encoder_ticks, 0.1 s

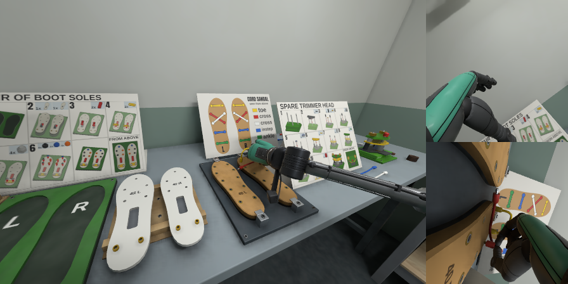R joints 108 64 -91 112 26 -51 4, 688 -277 57, 67 -57 -47, 67 74 5, 0, tips 16 38 107, 19 53 109, 7 45 63, -10 43 55, -22 42 51. L joints 149 65 -63 117 67 -85 48, 473 236 454, 76 1 -65, -65 0 -76, 96, tips 15 12 123, 21 -106 124, 4 -106 125, -13 -107 122, -28 -104 102. Torso joints 113. Base. Head -8 6. Camera 236 -13 326, 91 -14 -40, -13 -99 4
3274,2778,1018,3322,2339,1463,2094,0,16,38,107,19,53,109,7,45,63,-10,43,55,-22,42,51,3747,2786,1326,3374,2813,1082,2599,96,15,12,123,21,-106,124,4,-106,125,-13,-107,122,-28,-104,102,113,0,0,2048,1956,2112

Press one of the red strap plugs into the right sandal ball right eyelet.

3263,2776,1012,3321,2332,1467,2103,0,20,57,94,23,34,95,7,45,63,-10,43,55,-22,42,51,3747,2783,1325,3370,2811,1082,2598,96,15,12,123,21,-106,124,4,-106,125,-13,-107,122,-28,-104,102,113,0,0,2048,1957,2112
